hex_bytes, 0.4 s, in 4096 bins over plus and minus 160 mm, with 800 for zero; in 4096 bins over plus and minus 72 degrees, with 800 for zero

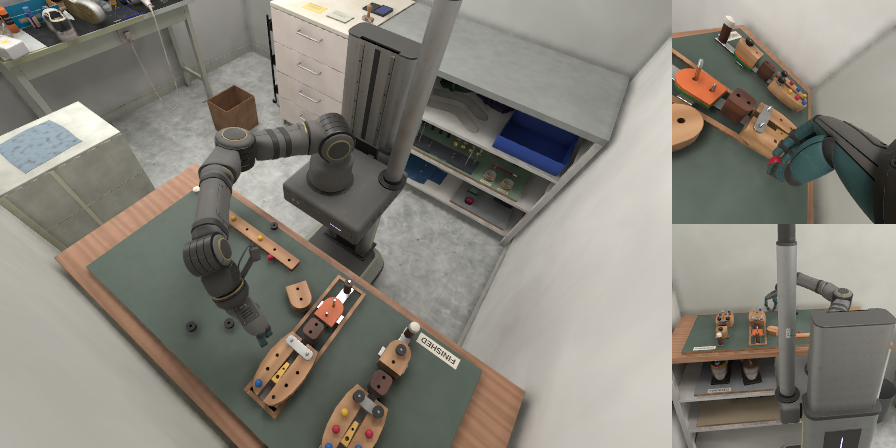R -112 680 194, 0 100 1, 62 0 -78, 8, tips 13 27 104, 18 48 106, 3 47 105. Base. Camera 773, 5 82 57, 100 -7 0

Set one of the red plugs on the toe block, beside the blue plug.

710A5C853800800800FFF800800800800800800800800800800800800
